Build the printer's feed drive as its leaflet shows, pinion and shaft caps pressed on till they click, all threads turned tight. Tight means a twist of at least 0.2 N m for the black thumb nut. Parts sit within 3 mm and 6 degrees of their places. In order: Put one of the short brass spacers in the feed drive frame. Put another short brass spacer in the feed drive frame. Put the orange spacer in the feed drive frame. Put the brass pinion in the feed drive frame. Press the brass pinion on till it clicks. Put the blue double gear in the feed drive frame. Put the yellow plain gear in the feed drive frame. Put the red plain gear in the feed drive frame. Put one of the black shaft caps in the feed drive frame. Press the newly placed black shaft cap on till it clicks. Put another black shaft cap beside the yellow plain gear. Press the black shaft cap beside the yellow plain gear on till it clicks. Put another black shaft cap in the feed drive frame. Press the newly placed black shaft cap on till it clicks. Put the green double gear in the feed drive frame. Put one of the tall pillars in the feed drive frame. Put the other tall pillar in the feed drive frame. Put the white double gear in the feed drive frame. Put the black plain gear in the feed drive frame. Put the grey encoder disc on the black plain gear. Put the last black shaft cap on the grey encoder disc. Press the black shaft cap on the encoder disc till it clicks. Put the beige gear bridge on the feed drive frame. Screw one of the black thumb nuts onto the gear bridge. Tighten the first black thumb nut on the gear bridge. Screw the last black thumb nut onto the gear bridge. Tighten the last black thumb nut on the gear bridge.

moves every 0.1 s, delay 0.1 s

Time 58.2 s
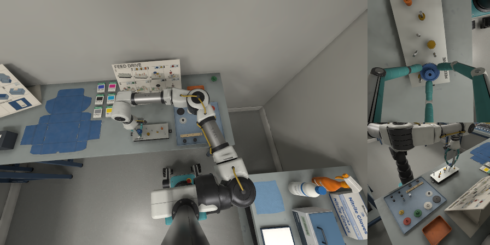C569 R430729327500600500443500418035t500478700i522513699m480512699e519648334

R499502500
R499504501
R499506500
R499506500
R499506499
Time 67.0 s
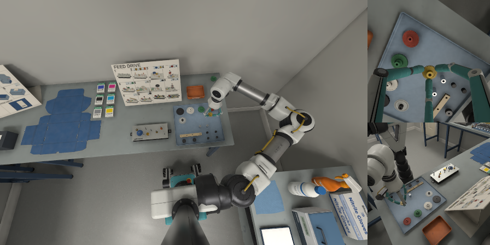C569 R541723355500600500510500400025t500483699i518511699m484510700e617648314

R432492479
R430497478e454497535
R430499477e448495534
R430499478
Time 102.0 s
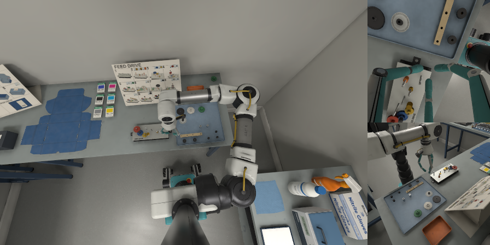C569 R489721323499600500489500401027t500480700i517510699m483510699e577646337

R569499494500490499500e571501473
R569499494500490499500e571502467
R568499494500490499500e572502461
R568500494500490499500e570505455
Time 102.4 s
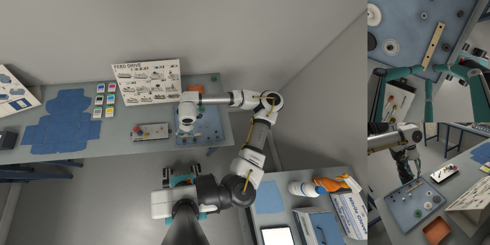C569 R511721322499600501501501400027t500480700i517510699m483510699e600646327

R568503494500491499500e568507449
R567510494499492499500e565510444
R563517494500493499500e561512441
R552526495500495499500e548514448
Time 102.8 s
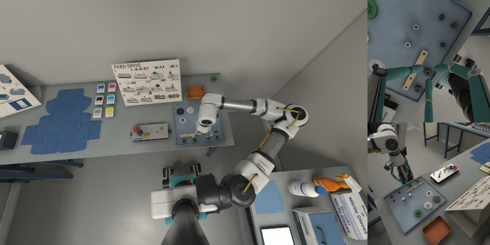C569 R533724320499600500510500401027t500480700i517510699m483510699e621649311

R538532495
R522531497500498499500
R511525499
R504515499
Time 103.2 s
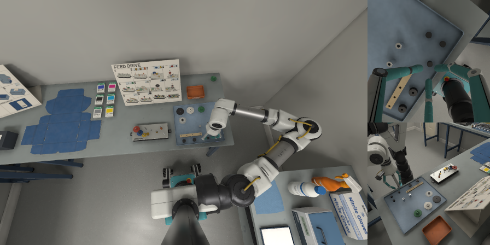C569 R543734320500600500514500401027t500480700i517510699m483510699e629653301

R500507499
hold
hold
R499499499
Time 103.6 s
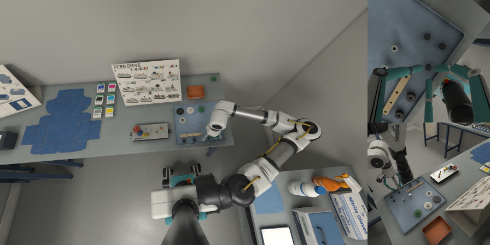C569 R543736320500600500514500401027t500480700i517510699m483510699e629654301

hold
R499501499
R499506499
R499512499
R499516499
R499517499
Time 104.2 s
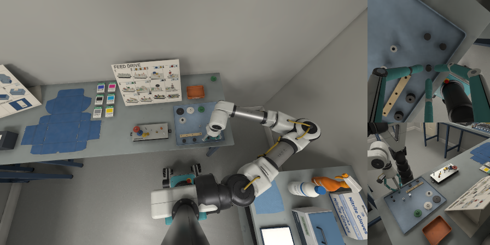C569 R543739320500600500514500401027t500480700i517510699m483510699e629655301

R499514499
R499510499
hold
hold
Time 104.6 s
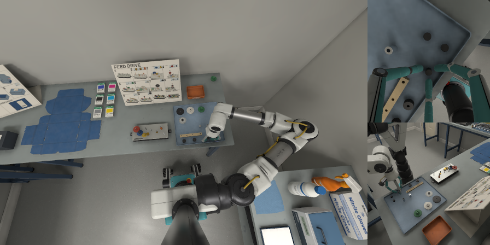C569 R543743320500600500514500401027t500480700i517510699m483510699e629657301

hold
hold
Rt500506500i496498500m504498500
hold
Rt500506500i496498500m504498500
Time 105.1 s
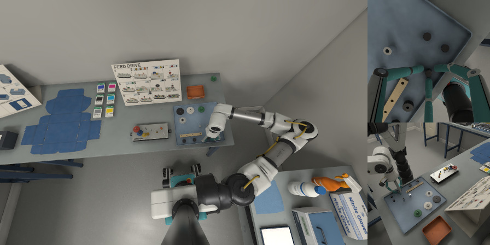C569 R543744320500600500514500401019t500485700i514508699m486508699e629657301

Rt500506500i496497500m504498500
Rt500506500i496497500m504498500
Rt500506500i496497500m504497500
Rt500503499i496498499m503498499
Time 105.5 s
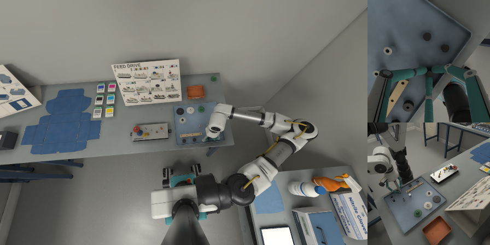C569 R543744320500600500514500401012t500490700i512507700m488507700e629657301

Rt500507497i491495496m509495496
Rt500508496i488493495m511493495
Ri489494495
R499495499m510494496
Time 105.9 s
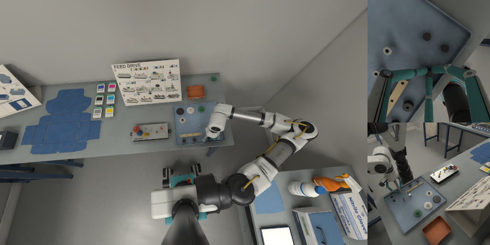C569 R543744320500600500514500401010t500491699i511506699m489506699e629657301

R499487499
R497474499i490494496
R493462499e501485500
R483454500e492481511
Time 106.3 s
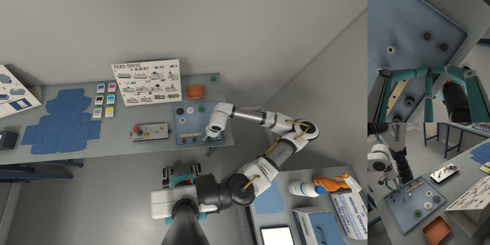C569 R543737320500600500514500401010t500491699i511507699m489506699e628655301

R469452501
R454458501
R442468501
R435480501
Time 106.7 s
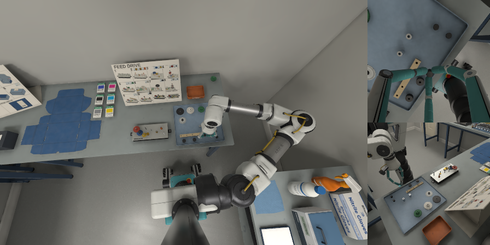C569 R530724320500600501514500401010t500491699i511506699m489506699e618649314

R431489501m511495496e438490549
R430495501
R430498501
R429499500
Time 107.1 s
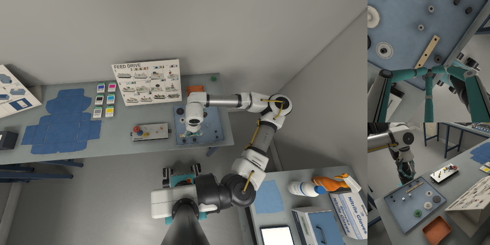C569 R509722321501600500514500401010t500491699i511506699m489507699e596646330

R429499501
R429499501
R430499501e434500518
R430499501e434498513
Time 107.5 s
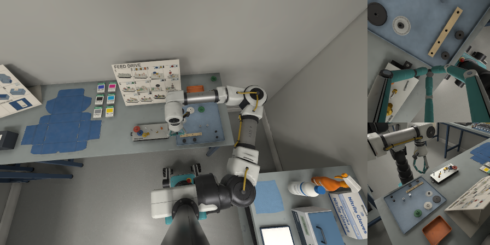C569 R486721322501600500514500401010t500491699i511506699m489507699e572646339

R430499501e435498509
R430499501
R430500501i489495496
R430501501
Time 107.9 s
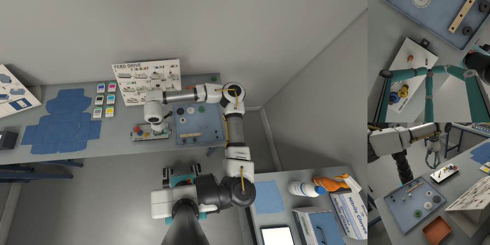C569 R464721322501600500514500401010t500491699i511506699m489507699e550645341

R431502501
R436506501
R446512500
R461518500
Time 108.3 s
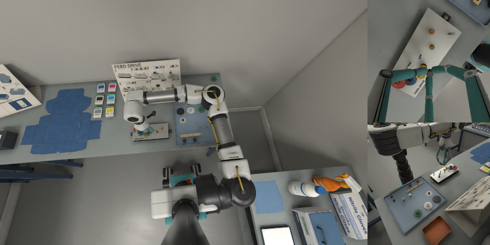C569 R443723323501600500514500401010t500491699i511506699m489507699e530647338

R478520500
R490516500
R497510499
hold
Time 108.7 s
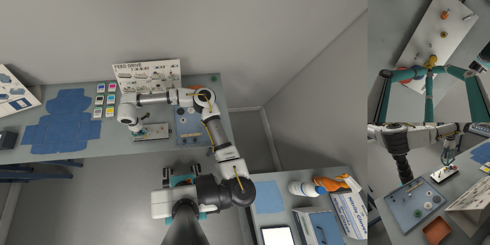C569 R438729323500600500514500401010t500491699i511506699m489507699e525650337

hold
hold
Rt500506498i489496496m511494495
hold
R500501499
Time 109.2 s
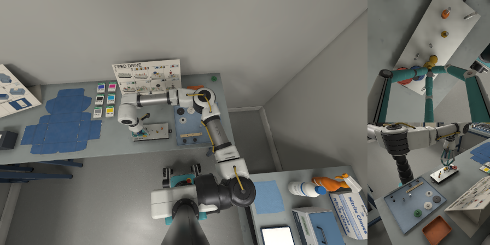C569 R438729323500600500514500401010t500491699i511507699m489507699e525650337

R499503500
R499505500
R499506500
R499506499
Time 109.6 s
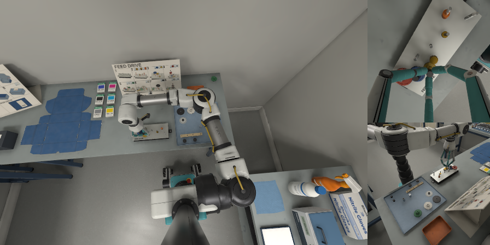C569 R438731324500600500514500401010t500491699i511507699m489506699e525651337

R499506499
R499506499
R499506499
hold
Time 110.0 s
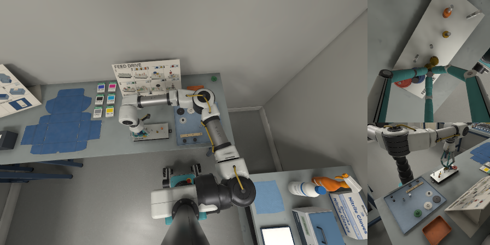C569 R438733324500600500514500401010t500491699i511507699m489506699e525652337

R500503499
R499499499i489494496m511495496
hold
hold
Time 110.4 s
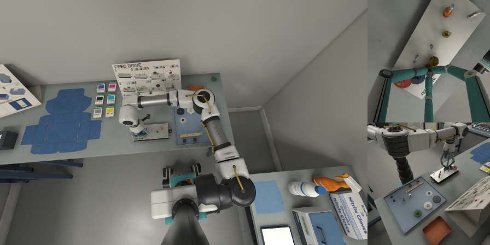C569 R437733324500600500514500401010t500491699i511507699m489506699e525652337

hold
hold
hold
R500499499t500504499i492496498m508497498
Rt500501499i498499499m502499499
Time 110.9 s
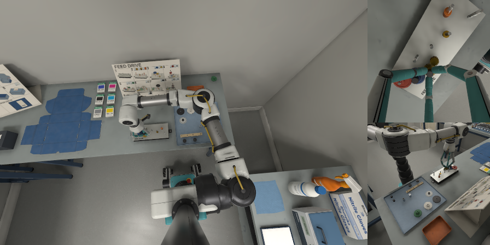C569 R437733324500600500514500401010t500491699i511507699m490507699e525652337

R500498499t500499500i501500500m499500500
R499496499t500499500i501501500m499500500
R499493499t500498500i501501500m499501500
R499491499t500498500i502501500m498501500
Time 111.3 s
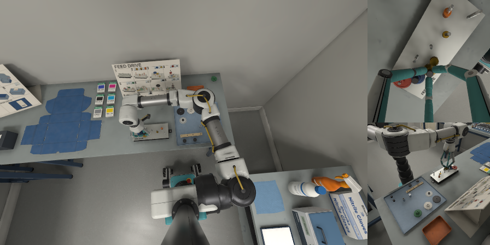C569 R438732324500600500514500401014t500489699i513508699m488507699e525652337

R499490499t500493500i505503500m495503500
R500491499t500493500i504502500m496502500
R500493499i502501500m498501500
hold
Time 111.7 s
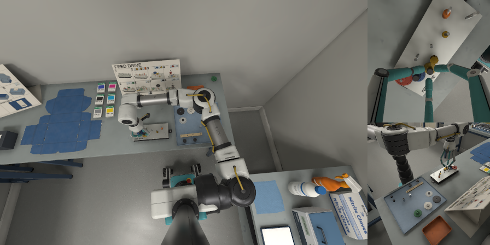C569 R438729324500600500514500401025t500482699i517510699m484510699e525650337

hold
R499499499
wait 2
Rt500504500i496497500m503498500
hold
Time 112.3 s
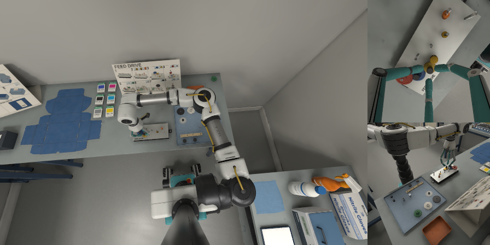C569 R438729324500600500514500401024t500482699i516509699m484509699e525650337

Rt500504500i496497500m503498500
Rt500504500i496498500m503498500
Rt500504500i496498500m503498500
Rt500504500i496498500m503498500
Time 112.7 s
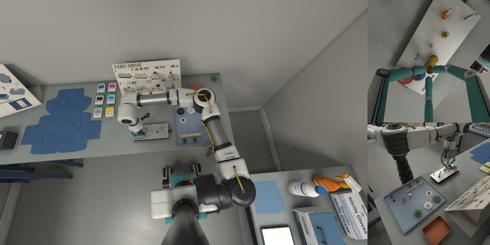C569 R438729324500600500514500401012t500488699i510506699m488507699e525650337

Rt500504500i496498500m503498500
Rt500504500i496498500m503498500
Rt500504500i496497500m503498500
Rt500504500i496497500m503498500
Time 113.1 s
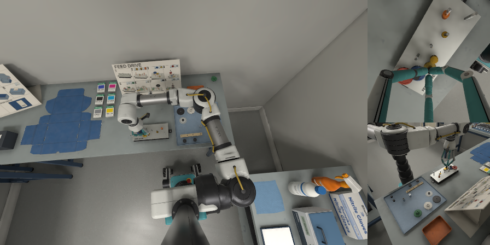C569 R438729324500600500514500401002t500493699i506503700m492504699e525650337

Rt500504500i496498500m503498500
Rt500504500m504498500
R500500498i497498499m504498500
R500502498t500502499i496497498m502499499
R500504497t500506497i492494496m506496497
R500506498t500506498
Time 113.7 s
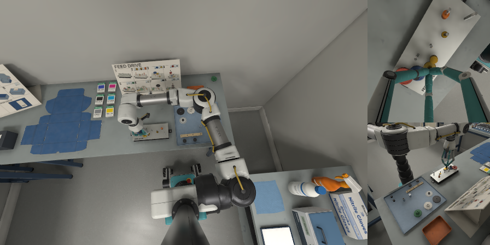C569 R438729323500600500514500401000t500495700i505503700m494504700e525650337

R499507498i492495497
R499509499
R499511499
R500513499t500512495i486492495m513494495
